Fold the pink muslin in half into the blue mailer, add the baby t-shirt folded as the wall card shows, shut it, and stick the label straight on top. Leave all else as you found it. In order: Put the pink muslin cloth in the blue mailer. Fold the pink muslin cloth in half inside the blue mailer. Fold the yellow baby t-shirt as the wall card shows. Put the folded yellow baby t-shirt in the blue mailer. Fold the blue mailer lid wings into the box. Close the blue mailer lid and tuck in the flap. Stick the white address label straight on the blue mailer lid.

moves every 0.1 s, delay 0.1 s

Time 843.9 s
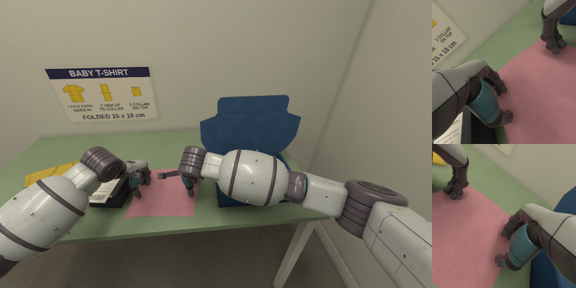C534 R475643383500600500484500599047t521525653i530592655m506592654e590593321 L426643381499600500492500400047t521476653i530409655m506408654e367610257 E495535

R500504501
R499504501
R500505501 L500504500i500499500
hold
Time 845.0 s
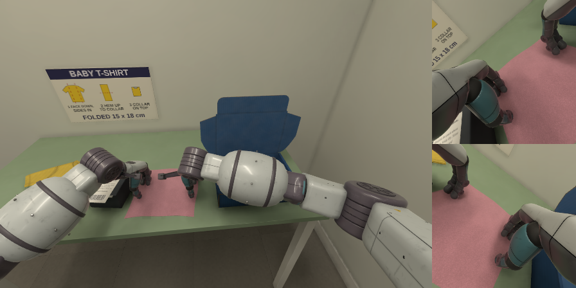C534 R475644383500600500484500599047t521524654i530592655m506592654e590594321 L426643382500600501492501400048t521476653i530408654m506408654e367610258 E495535

Rt500503500i500498500m500499500 Li500500501m500501500
Rt500506499i500495500m500496500 Lt500496500i500504500m500504500
Ri500495500 Lt500495500
Rt500506500i500495500m500496500 L500505500t500494500i500506500m500504501
Ri500494500m500496500 Lm500504500
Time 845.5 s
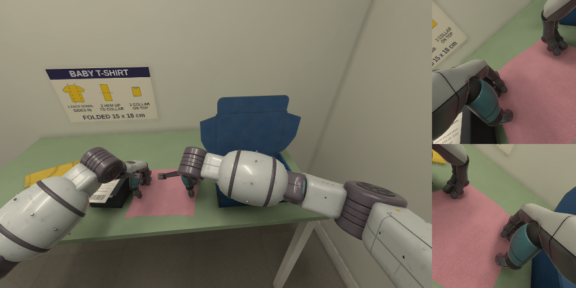C534 R475644383500600500484500599040t521529653i530588655m506588654e590594321 L426643382500600500492500400042t521474653i530410654m505412654e367610258 E495535

Rt500504500i500494500m500496500 Lt500494500i500505500m500505500
Rt500505500i500494500m500496500 L500504500t500495500i500506500m500505500
R500504501t500505500i500494500m500496500 Lt500494500i500506500m500505500
Rt501505500i500494500m500496501 L500505501t500494500i500506500m500505500
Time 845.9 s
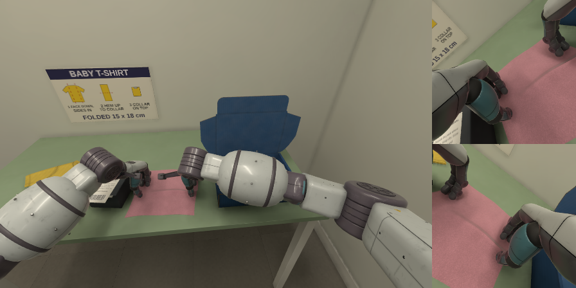C534 R475644383500600500484500599032t521531653i530582655m506584654e590594321 L426643382500600500492500400033t521469654i530415655m506417654e367610258 E495535

Rt501506500i500494500m500496501 Lt500494500i500506500m500505500
Rt501507500i500494500m500495500 Lt500494499i500507499m500505500
Rt500506500i500494500m500494500 Lt500493499i500507500m500505500
Rt500507500i500494500m500494500 L500504501t500493499i500506500m500505500
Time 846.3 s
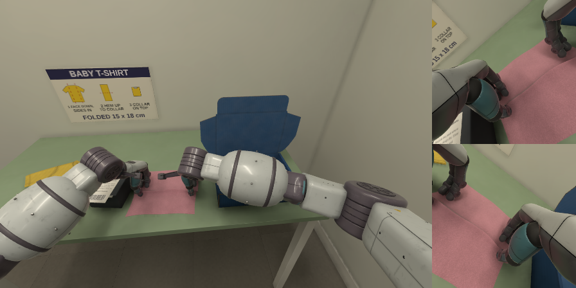C534 R475643383500600500484500599019t521536654i530573655m506578655e590594321 L426643382500600500492500400020t521464654i530423655m506424655e367610258 E495535

Rt500508500i500493500m500494500 L500504501i500505500m500505500
Rt500508499i500493499m500494499 Lt500496500i500507500m500505500
Rt500509499i500493499m500494499 Lt500496500i500507499m500505500
R500504501t500508499i500494499m500495500 L500505499t500496500i500507499m500505500
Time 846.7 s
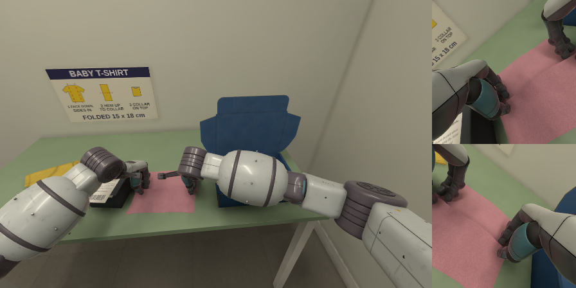C534 R475643383500600500484500599005t521542654i530565655m506570654e590594321 L426643382500600500492500400007t521457653i530429655m506430655e367610258 E495535

Rt501507499m500496500 Lt500496500i500507499m500506500
Rt501508499m500495500 Lt500496500m500506500
Rt501504499m500495500 Lt500495500i500505500m500506500
Ri500498500m500495500 Lt500494499i499505499
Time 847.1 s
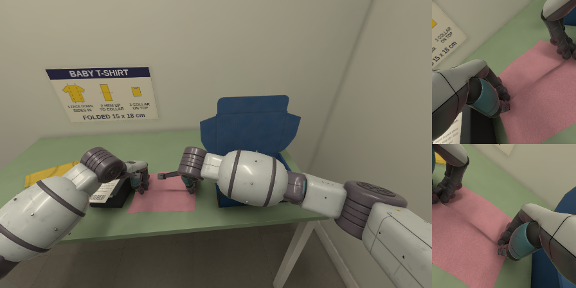C534 R475643383500600500484500599000t521545655i530563655m506565655e590594321 L426643382500600500492500400000t521454654i530435655m505436655e367610258 E495535

Rt501511497i500494498m500498499 Lt500493499
Rt502523493i499486495m500496497 Lt500497499i500503499
R500505501t504534487i499480491m501492495 Lt501486495i500510496m501505497
Rt504536485i498478490m501491495 Lt503475490i499518493m501509495
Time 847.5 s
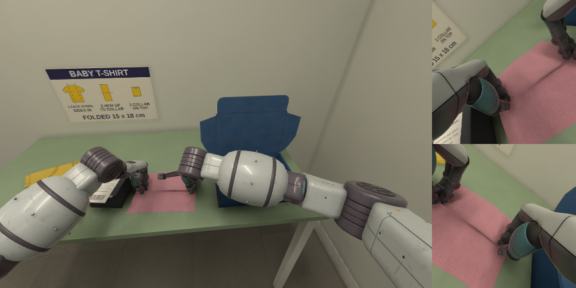C534 R475643383500600500484500599000t521545654i530562655m506562654e590594321 L426643382499600500492500400000t521453654i530436655m505438655e367610258 E495535

Rt505536485 Lt504468486i498523490m501511494
R501504501 Lt504472488i498520491
L499504501
Lm502506496
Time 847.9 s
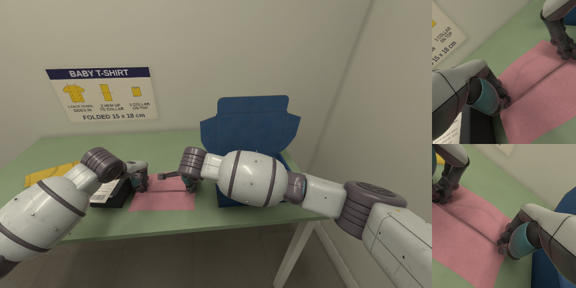C534 R475643383500600500484500599000t521547654i532562655m506562654e590594321 L426643381500600500492500400000t519447652i530439654m505443653e367610258 E495535

Li499521490
hold
R500505501 L499505500500500500500m501507496
L500505500
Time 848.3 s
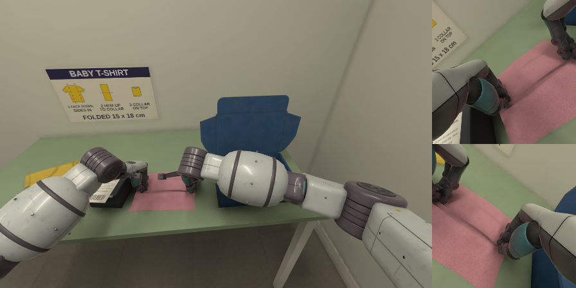C534 R475643383500600500484500599000t521547654i532562655m506562654e590594321 L426643382500600500492500400000t520447652i530438655m506442653e367610258 E495535

hold
R500504501
hold
L500504500
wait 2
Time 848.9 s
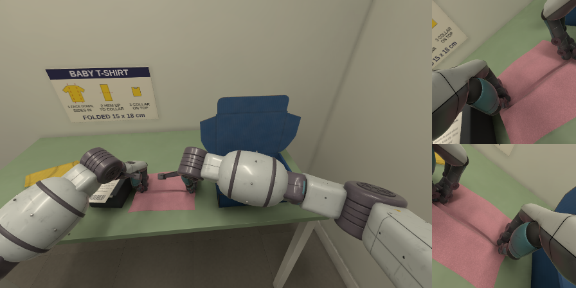C534 R475643383500600500484500599000t521547654i532562655m506562654e590594321 L426643382500600501492501400000t520447652i530438655m507442653e367610257 E495535

hold
L500505500
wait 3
R500505500
hold
hold
R501504501
hold
hold
R500502501 L500502501
R500499501 L500498501
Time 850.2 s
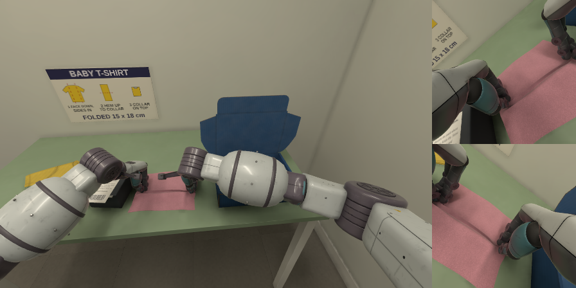C534 R475643383500600500484500599000t520548654i532562655m506562654e590594321 L426643382500600500492500400000t520446652i530437655m507442653e367610257 E495535

R500494501 L500494501
R500488500 L500488500
R500484499 L500485500
R500483499 L500483500
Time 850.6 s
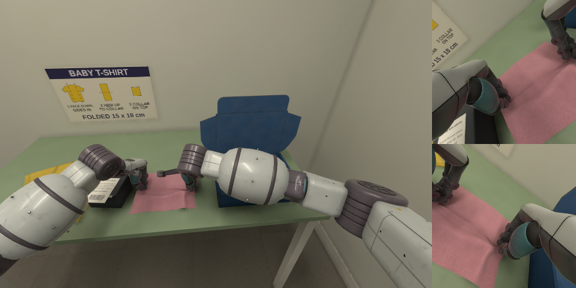C534 R475639383500600500484500599000t520548654i532562655m506562654e590592321 L426639381500600500492500400000t520446652i530437655m507442653e367609258 E495535

R500483500 L500484500
R500483501 L500483500t501499500i499503499m499495501
R500484501e500490505 L500483500i499502499
R500484500 L500483500i499503498m499496500
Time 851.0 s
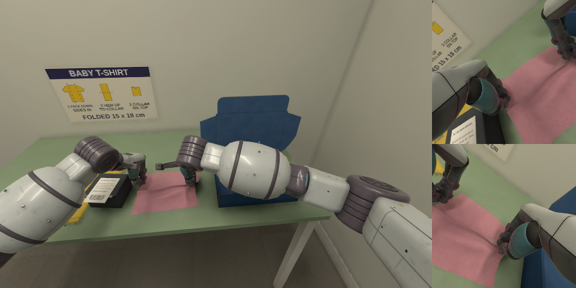C534 R475632383500600501484499599000t520548654i532563655m506562654e590589322 L426632381500600500492500400000t520447652i530435655m506440654e366607260 E495535

R500484500 L500484500t502495498i500506497m500498499
R500483500 L500484501t502494498m500499500
R500483500 L500483501t501495498
R500483500 L501484500499501500500t500503500i500502499m499498501
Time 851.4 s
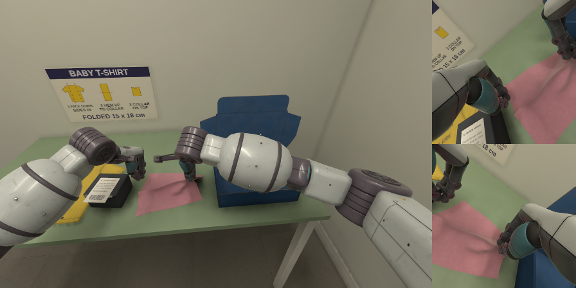C534 R475625383500600501484499599000t520548654i532563655m506562654e590586324 L426625382500600500492500400000t520446652i531435655m506438653e366605262 E495535

R500484501 L501484500m499497501
R500484501e499490505 L500483501
R500483500e499489505 L500483500i500501500
R500483500 L500484500
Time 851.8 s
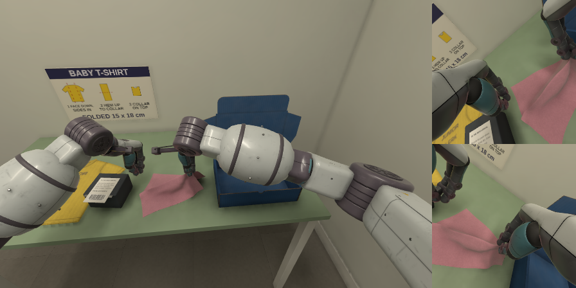C534 R475619383500600501484499599000t520548654i532563655m506562654e590583325 L426618381500600499491499400000t520449652i531435655m505436654e366603264 E495535

R500483500 L500483500
R500484500 L500484500m501501500
R500484500 L500485500
R499486500 L500486501
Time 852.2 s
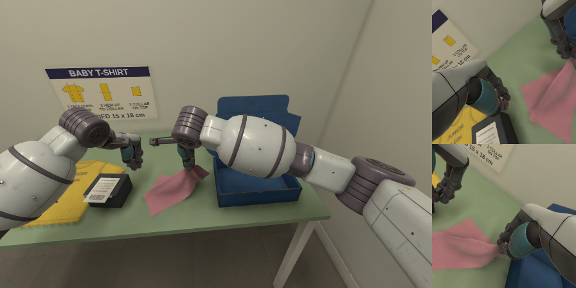C534 R475611383500600500484500599000t520548654i532563655m506562654e590579327 L426611381500600499491499400000t520449652i531435655m506436654e365600267 E495535

R500490500 L500489501e498493504
R500493500 L500493500i499501499
R500496500 L500497500
Li500501499
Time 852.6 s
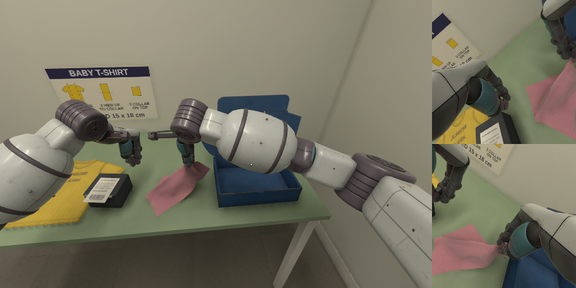C534 R475608383500600500484500599000t520548654i532563655m506562654e589578327 L426608381500600499491499400000t519449652i531435655m506436654e365598268 E495535

hold
Lt502499500i500502500
hold
hold
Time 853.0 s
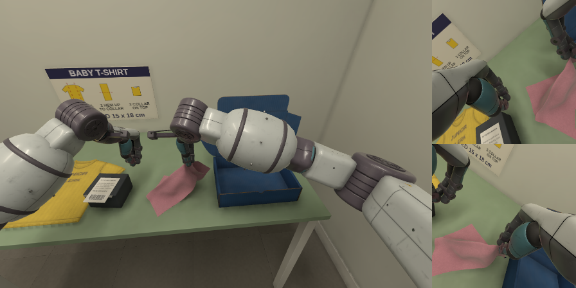C534 R475607383500600500484500599000t520548654i532563655m506562654e589578327 L426607382500600499491499400000t520449652i531435655m506436654e365598268 E495535

hold
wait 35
L500502499
L500506498t501506502i500494501m500493501
L501510498t501519502i500480502m500478503
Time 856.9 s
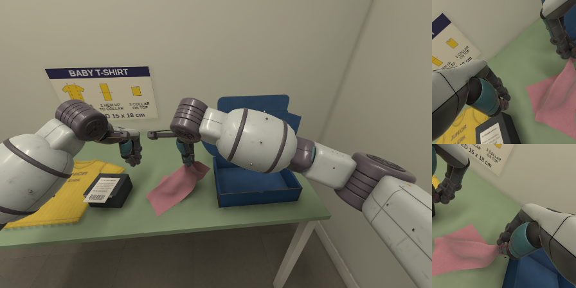C534 R475607383500600500484500599000t520548654i532563655m506562654e589578327 L426608381500600499491499400000t520450652i531435655m506435655e365598267 E495535

L502512497t502522502i500477500m500475501
L503515496t501523500i499478499m500483499
L504516496i499486498m500488498
L505516496
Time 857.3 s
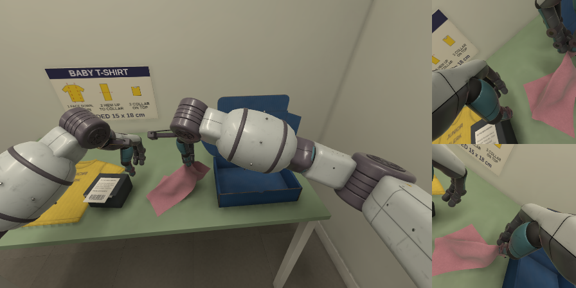C534 R475608383500600500484500599000t520548654i532563655m506562654e589578327 L427614380500600499491499400046t522476654i530409655m506410655e365601265 E495535

L506515497
L506515497501500500500
L507515497
L507515496
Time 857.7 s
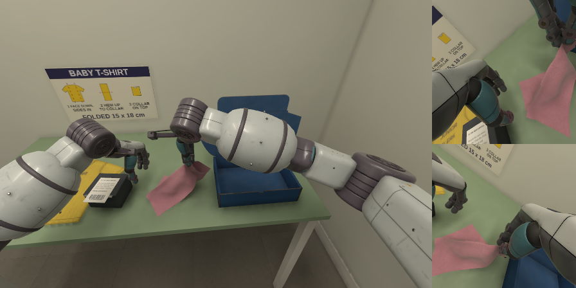C534 R475608383500600500484500599000t520548654i532563655m506562654e589578327 L430620379500600500491500400053t522478653i530406654m506406655e365603264 E495535

L507514497
L509512497500499500500
L511512497
L513512497500499500500
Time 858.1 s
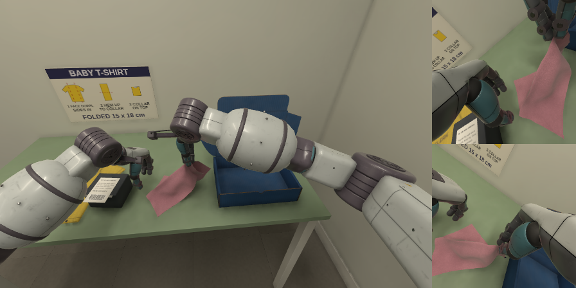C534 R475607383500600500484500599000t520548654i532563655m506562654e589578327 L434626377500600500492500400053t522479653i530406654m506406655e367607262 E495535

L514511497
L514511498500499500500
L513511498500499500500
L511512498500498500500
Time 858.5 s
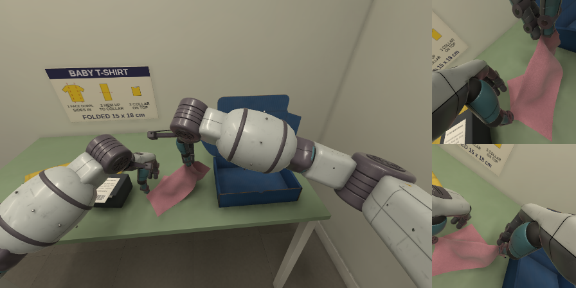C534 R475607383500600500484500599000t520548654i532563655m506562654e589578327 L439630377500600500494500400053t522479653i530406654m506406655e370609263 E495535

L509512499
L506514499
L504515499
L502515499e500502496
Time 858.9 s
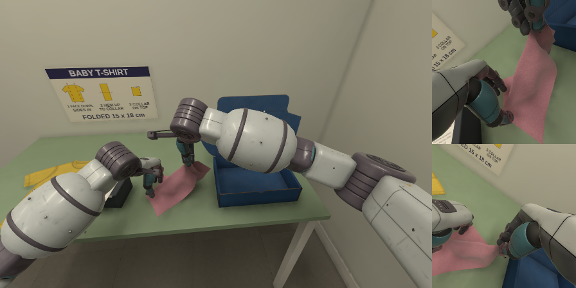C534 R475607383500600500484500599000t520548654i532563655m506562654e589578327 L442636376500600500495500400053t522479653i530406654m506406655e373613262 E495535

L501514500
L500511500
L501509500
hold
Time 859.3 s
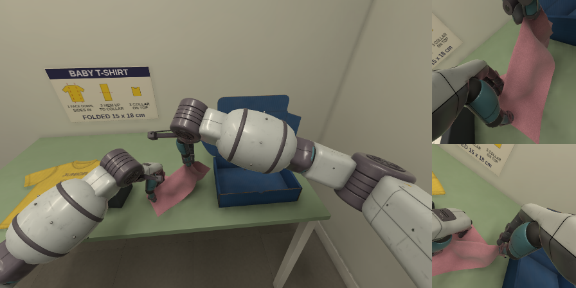C534 R475608383500600500484500599000t520548654i532563655m506562654e589578327 L442641376500600500495500400053t522479653i530406654m506406655e373614261 E495535

L500501500
hold
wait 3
L500502500
L500503500
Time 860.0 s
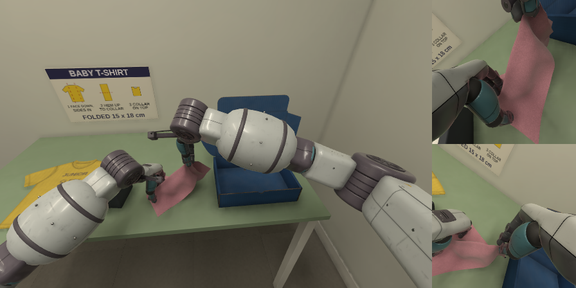C534 R475608383500600500484500599000t520548654i532563655m506562654e589578327 L442642376500600500495500400053t522479653i530406654m506406655e373614260 E495535

L500504500
L500503500
L500504500
hold
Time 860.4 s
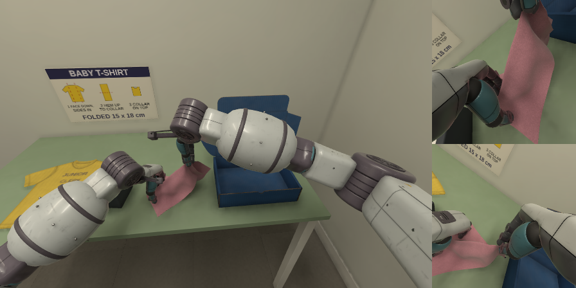C534 R475608383500600500484500599000t520548654i532563655m506562654e589578327 L442643376500600500495500400053t522479653i530406654m506406654e373615260 E495535

L500504500
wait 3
Rt505533486 Lt500499500
hold
Li500500501
hold
Lt500497500i500501501m500502501
Lt500494500i500504500m500505500
L500503500i500506500m500505500
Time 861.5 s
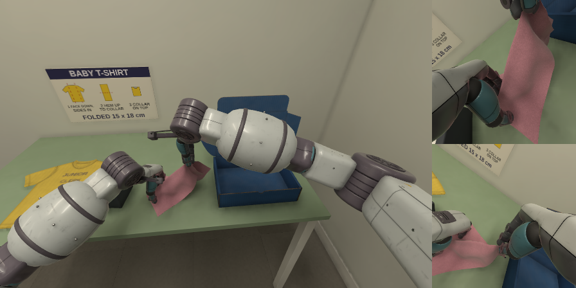C534 R475608383500600500484500599000t520549654i532563655m506562654e589578327 L442643377500600501495501400052t521478653i530406655m506406655e373615260 E495535

Lt500495500i500507500m500506500
L500504499t500496500i500507500m500505500
L500504499t500496500i500507500m500505500
Lt500496500i500508499m500505500
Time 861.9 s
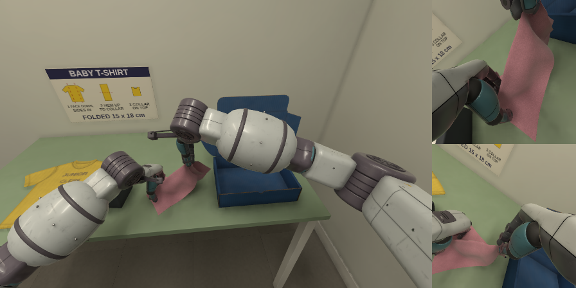C534 R475608383500600500484500599000t520549654i532563655m506562654e589578327 L442643377500600501495501400040t521473653i529411655m506413655e373615260 E495535

Lt500495500i500508499m500505500
Lt500495500i500507500m500505500
Lt500495500i500505500m500505500
Lt500494500i500505500m500505500
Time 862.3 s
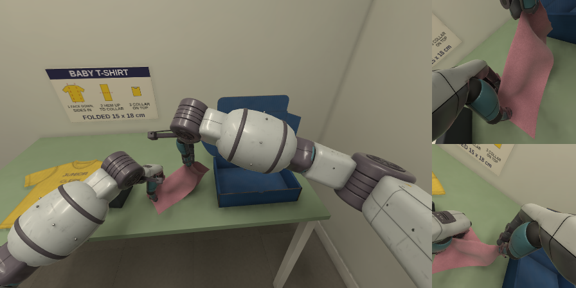C534 R475608383500600500484500599000t520549654i532563655m506562654e589578327 L442643376500600500495500400027t521468654i529421655m506420655e373615261 E495535

Lt500495500i500506500m500505500
Lt500494500i500506500m500505500
L500503500t500494500i500506500m500506500
Lt500494500i500507500m500506500
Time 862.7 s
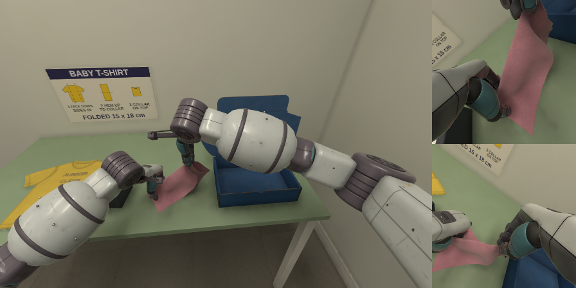C534 R475608383500600500484500599000t520549654i532563655m506562654e589578327 L442643376500600500495500400017t521463654i529426655m506426655e373615261 E495535

Lt500493500i500507500m500506500
L500504500t500493499i500507499m500506499
Lt500493500i500508499m500506500
Lt500493500m500505500
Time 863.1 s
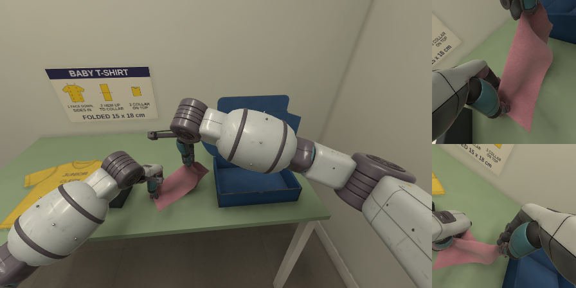C534 R475608383500600500484500599000t520549654i532563655m506562654e589578327 L443643376500600500495500400003t521457654i529434655m506433655e373615260 E495535

Lt501495499m500505500
Lt502485495i500511496m500505497
L499504500t503473490i499518493m501510495
L499503500t504465486i498523490m501511494
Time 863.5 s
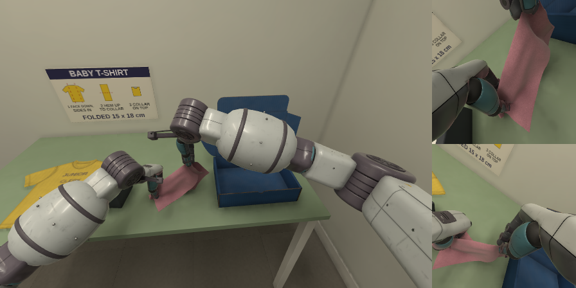C534 R475608383500600500484500599000t520549654i532563655m506562654e589578327 L443643376500600500495500400000t521454654i530437655m505438654e373615261 E495535

Lt504466486
L501504500
hold
hold
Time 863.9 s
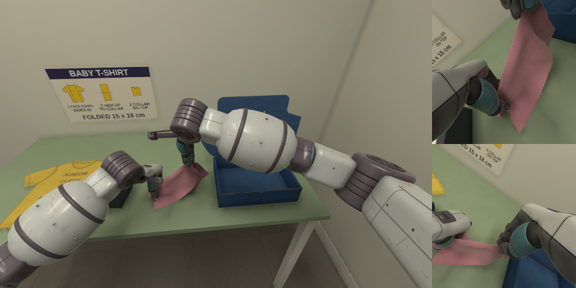C534 R475608383500600500484500599000t520549654i532563655m506562654e589578327 L442643376500600500495500400000t521452654i531438655m505439654e373615261 E495535

L500504500
hold
hold
hold
hold
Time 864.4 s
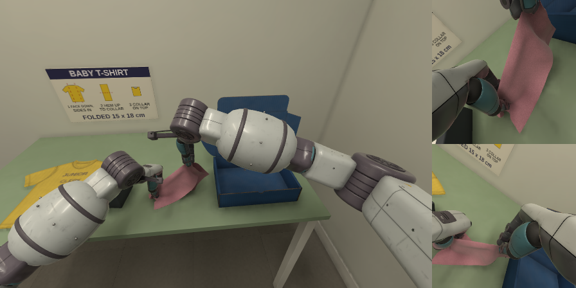C534 R475608383500600500484500599000t520549654i532563655m506562654e589578327 L442643376500600500495500400000t521452654i531438655m505439654e373615261 E495535

hold
L500503500
hold
hold
L500504500
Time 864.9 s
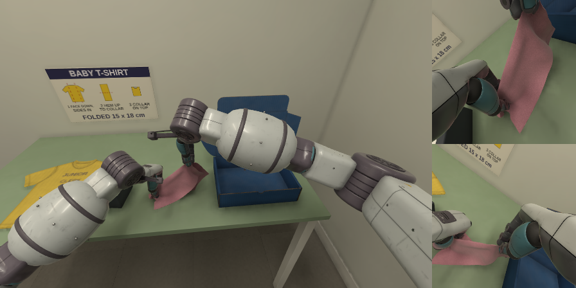C534 R475608383500600500484500599000t520549654i532563655m506562654e589578327 L442643376500600500495500400000t521452654i531438655m505439654e373615261 E495535

hold
hold
hold
L500503500
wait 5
L499501500
R500500501499501500500 L497498500
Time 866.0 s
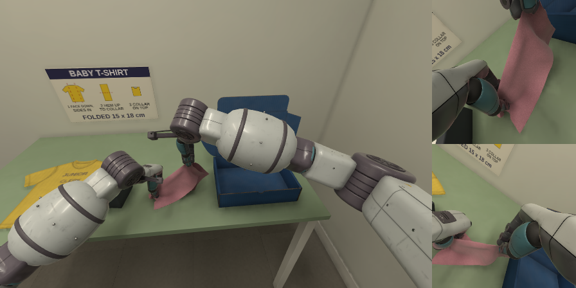C534 R475608383500600500484500599000t520549654i532563655m506562654e589578327 L442643376500600500495500400000t521452654i531438655m505439654e373615261 E495535

L494492501
R500500500 L492487501500501500500
L492484501
L492484501
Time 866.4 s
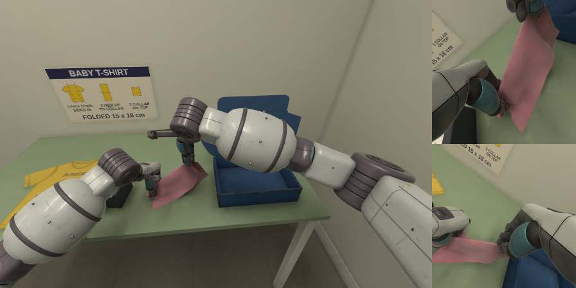C534 R475608383500600500485500599000t520549654i532563655m506562654e589578327 L440639376500600500494500400000t521452654i531438655m505439654e371613261 E495535

L492483501
R500501501500499500500 L491483502500501500500
L491482502
R500500500500499500500 L491482502
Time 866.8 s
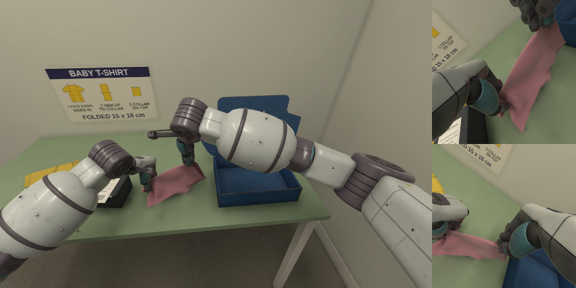C534 R475608383500600500484500599000t520549654i532563655m506562654e589578327 L437632377500600500493500400000t521452654i531438655m505439654e369609261 E495535

R500499500500498500500 L491482501500501500500
L492482501
R500499501500499500500 L493482501
R500499501500499500500 L494482502
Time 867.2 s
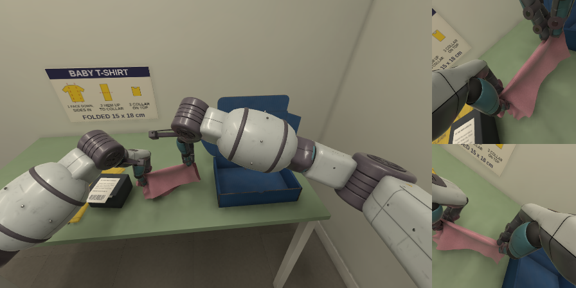C534 R475608383500600500482500598000t520549654i532563655m506562654e589578327 L433624378500600500492500400000t521452654i531438655m505439654e367606263 E495535

R500499501500498500500 L495482502
R500499500500498500500 L496481502
R500499501500498500500 L497481501
R500498501500498500500 L497481501e496489506
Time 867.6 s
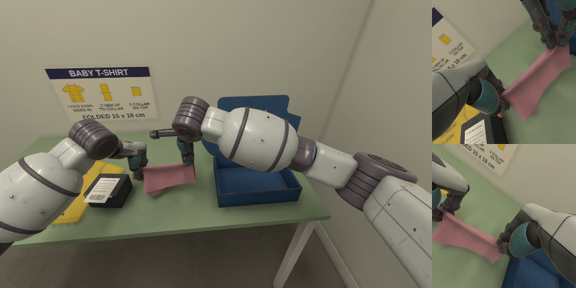C534 R475607383500600500479500598000t520549654i532563655m506562654e590578327 L431616378500600500492500400000t521452654i531438655m505439654e366603265 E495535

R501499501500498500500 L497482501
R501499500500498500500 L498483501
L499488500
R500500501 L499490501
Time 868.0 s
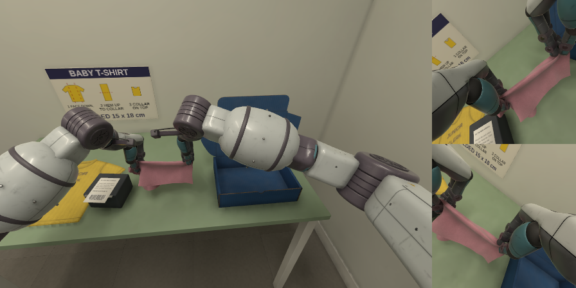C534 R475607384500600500477500597000t520549654i532563655m506562654e590577327 L430610378500600500492500400000t521452654i532438655m505439654e365600267 E495535

R500500501
hold
hold
hold
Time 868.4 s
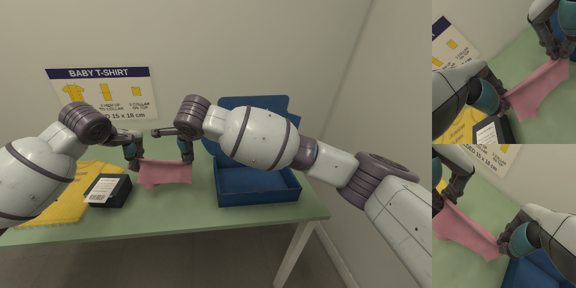C534 R475606384500600500476500597000t520549654i532563655m506562654e590577327 L430608379500600500492500400000t521452654i532438655m505439654e365599267 E495535

hold
hold
hold
hold
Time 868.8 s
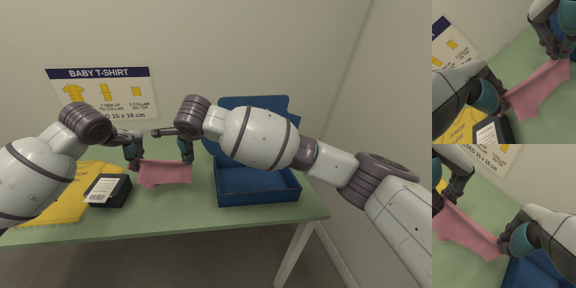C534 R475606384500600500477500597000t520549654i532563655m506562654e590577327 L430608379500600500492500400000t521452654i532438655m505439654e365599267 E495535

hold
R503499497 L502498497
R506497493500499499500e508495499 L505496493
R509494488 L509493488
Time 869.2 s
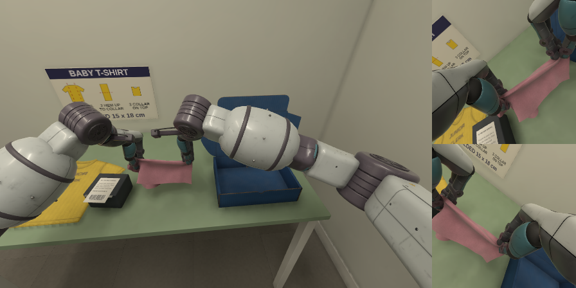C534 R476606383500600500476500597000t520549654i532563655m506563654e592577327 L431607378500600500492500400000t521452654i532438655m505439654e365599267 E495535

R512492485 L512491486500501499500
R514492483 L515489483
R516491482 L516489482
R517491482 L517490483499500500500
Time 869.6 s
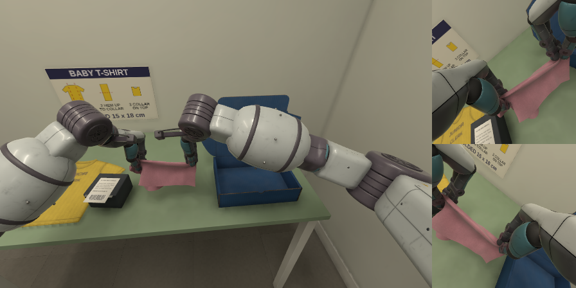C534 R481603377500600500476500597000t520549653i532563655m506563654e598576325 L436604372500600501491501400000t521452654i532438655m505439654e365599267 E495535

R518493483 L518491484
R518494485 L519492485
R519495486e520495493 L519493486
R519496488500499500500 L520495488
